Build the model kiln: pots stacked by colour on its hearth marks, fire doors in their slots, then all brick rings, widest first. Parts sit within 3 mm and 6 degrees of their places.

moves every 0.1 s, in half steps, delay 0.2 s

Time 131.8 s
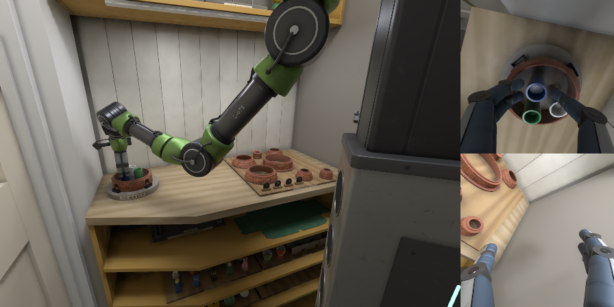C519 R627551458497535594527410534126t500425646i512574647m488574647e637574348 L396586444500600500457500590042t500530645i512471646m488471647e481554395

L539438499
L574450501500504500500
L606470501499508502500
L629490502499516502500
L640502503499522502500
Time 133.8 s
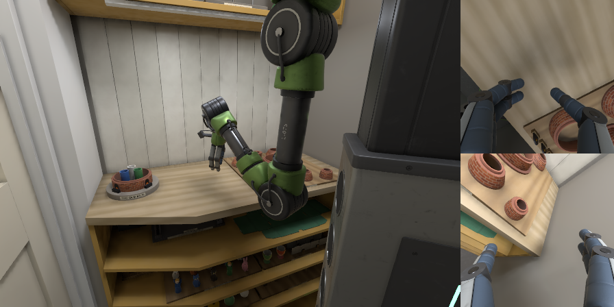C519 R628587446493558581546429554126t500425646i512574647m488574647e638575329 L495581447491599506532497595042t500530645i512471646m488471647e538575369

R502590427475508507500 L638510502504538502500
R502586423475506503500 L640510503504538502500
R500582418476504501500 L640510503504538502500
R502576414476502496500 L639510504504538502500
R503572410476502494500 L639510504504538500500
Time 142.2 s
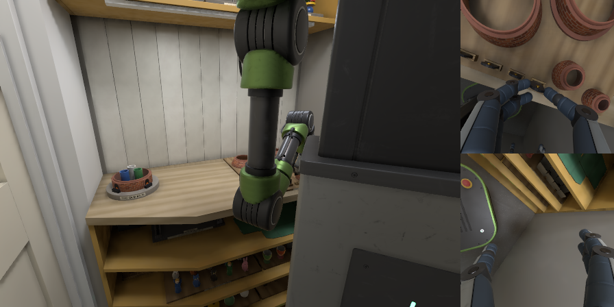C519 R619628389510589545539455580126t500425646i512574647m488574647e623569292 L568584449498597523577487563018t500519645i512481647m488486645e516575360

L364492488485480511500
L363502490477482514500
L363504490472482514500
L363506490468482515500
L361506489469482511500
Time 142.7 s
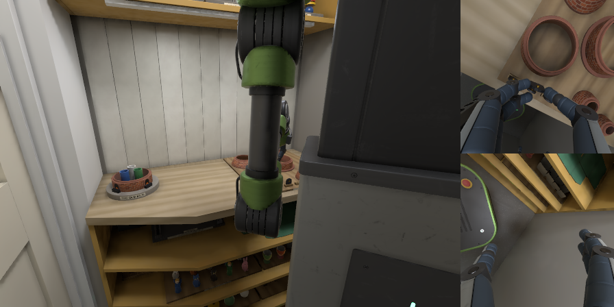C519 R619628389510589545539455580126t500425646i512574647m488574647e623569292 L539580447490598515567495574018t500519645i512481647m488486645e519574356

L361506489473482508500
L359506489481480503500
L359506489490478502500
L358506486500474500500
L358506486508472501500
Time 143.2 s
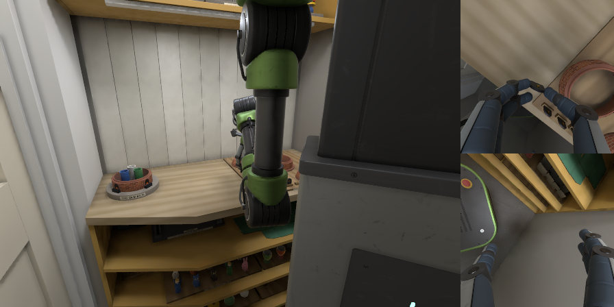C519 R619628389510589545539455580126t500425646i512574647m488574647e623569292 L509582444484599495556513582018t500519645i512481647m488486645e522575365

L359506484516470503500
L361506485520468504500
L361506485524468506500
L361506485523470507500
L361506485520474509500
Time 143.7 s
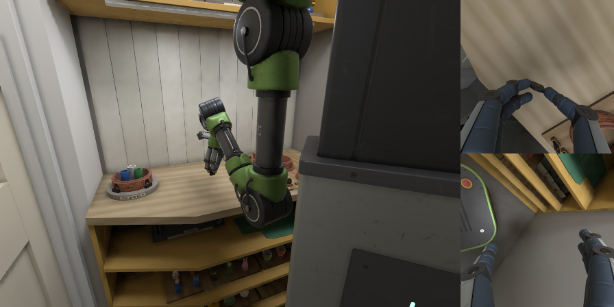C519 R619628389510589545539455580126t500425646i512574647m488574647e623569292 L479583441485599500536505593018t500519645i512481647m488486645e522575367

L360506487518478508500
L358506486512482507500
L360506487507486505500
L371506487502488501500
L385504489500488500500
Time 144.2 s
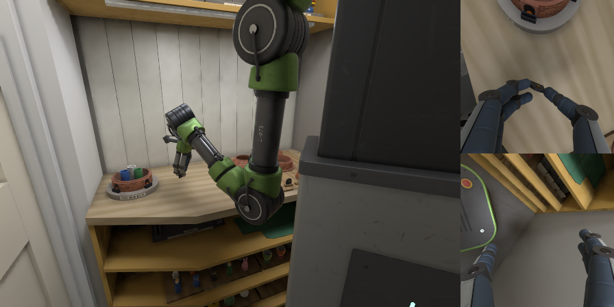C519 R619628389510589545539455580126t500425646i512574647m488574647e623569292 L449584439480597510520494598018t500519645i512481647m488486645e515575373

L412502491500490500500
L440500492500492500500
L469498496
hold
hold
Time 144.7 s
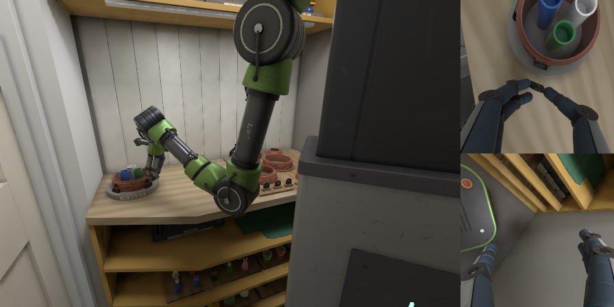C519 R619628389510589545539455580126t500425646i512574647m488574647e623569292 L428586437480598509512493599018t500519645i512481647m488486645e503573378

hold
hold
hold
hold
L503498499
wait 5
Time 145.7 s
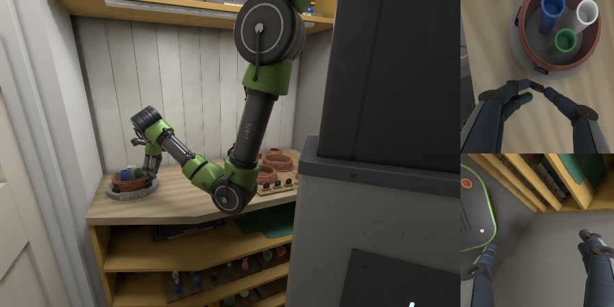C519 R619628389510589545539455580126t500425646i512574647m488574647e623569292 L427585437480598509512493599018t500519645i512481647m488486645e503573378

hold
L491502505
L481506509503500499500
L473508513
L476508511504498500500
L481508509
L486508507
L492510503
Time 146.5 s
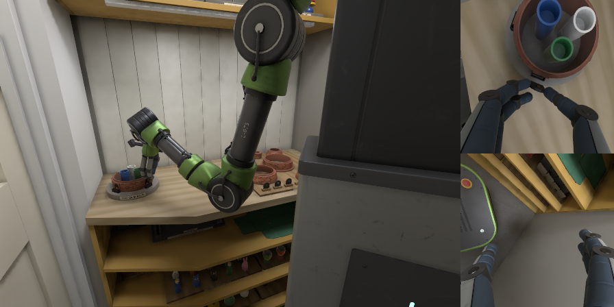C519 R619628389510589545539455580126t500425646i512574647m488574647e623569292 L423587440480597511511491599018t500519645i512481647m488486645e500572380

L498516499
L501520498
L501522498
L501520498
L501518498
